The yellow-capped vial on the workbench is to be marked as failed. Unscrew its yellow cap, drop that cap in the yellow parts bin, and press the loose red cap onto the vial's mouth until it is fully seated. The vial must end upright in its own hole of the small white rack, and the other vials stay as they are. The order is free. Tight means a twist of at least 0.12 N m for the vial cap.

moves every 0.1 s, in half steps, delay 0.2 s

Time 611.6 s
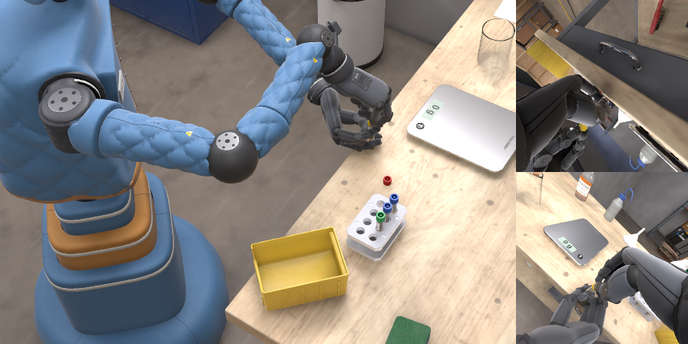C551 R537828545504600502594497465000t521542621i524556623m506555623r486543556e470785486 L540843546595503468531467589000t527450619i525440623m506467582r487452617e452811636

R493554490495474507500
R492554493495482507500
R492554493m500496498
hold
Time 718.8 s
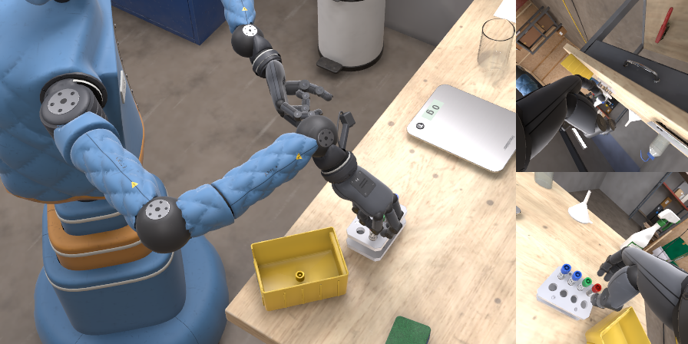C551 R533824479504600501581498441038t516520624i526574624m506574625r487540566e442783452 L512830556594503467532467589020t523479624i527420621m506465566r485426622e451802664

R484444500
R476434497
R466422496e487476493 Le501502497
R460418494
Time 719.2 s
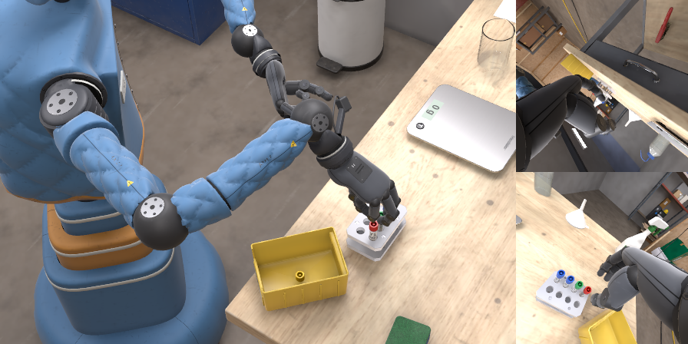C551 R530813479504600501581498441038t516520624i526574624m506574625r487540566e442781452 L512830556594503467532467589020t523479624i527420621m506465566r485426622e451802664

R463424495
R470440496
R478456498
R486472499
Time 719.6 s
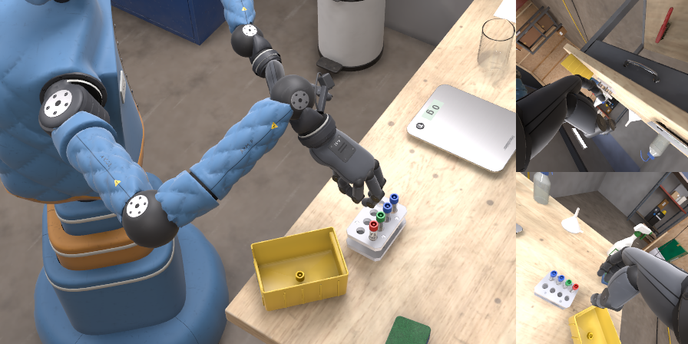C551 R522795477504600501581497441038t516520624i526574624m506574625r487540566e438776450 L512830556594503467532467589020t523479624i527420621m506465566r485426622e451802664

R492484502
hold
hold
hold
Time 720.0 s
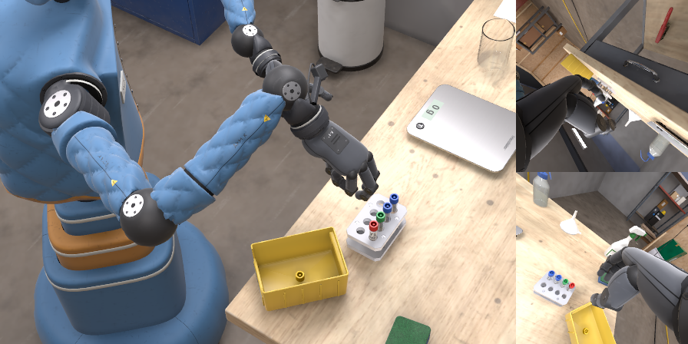C551 R521792477504600501581498441038t516520624i526574624m506574625r487540566e438775450 L512830556594503467532467589020t523479624i527420621m506465566r485426622e451802664

hold
hold
hold
hold
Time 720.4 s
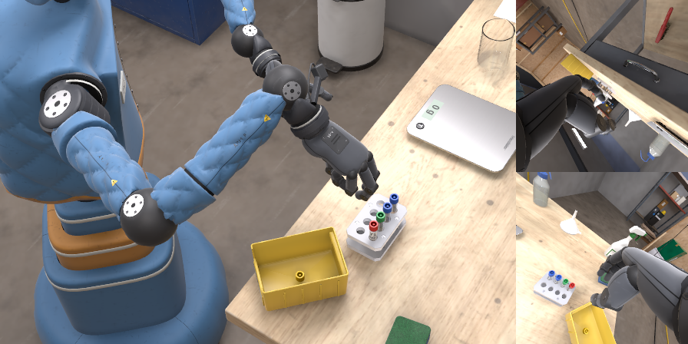C551 R521792477504600501581498441038t516520624i526574624m506574625r487540566e438775450 L512830556594503467532467589020t523479624i527420621m506465566r485426622e451802664

hold
hold
hold
hold
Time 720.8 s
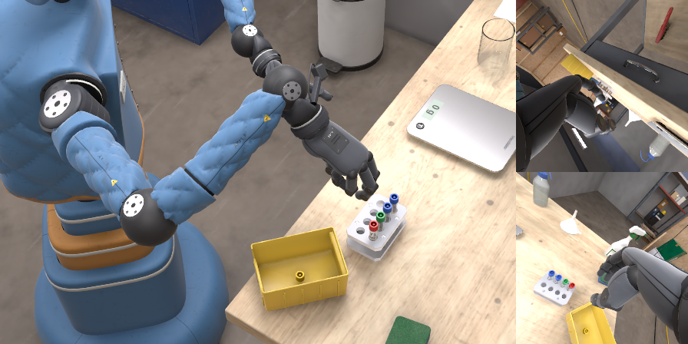C551 R521792477504600501581498441038t516520624i526574624m506574625r487540566e438775450 L512830556594503467532467589020t523479624i527420621m506465566r485426622e451802664

done
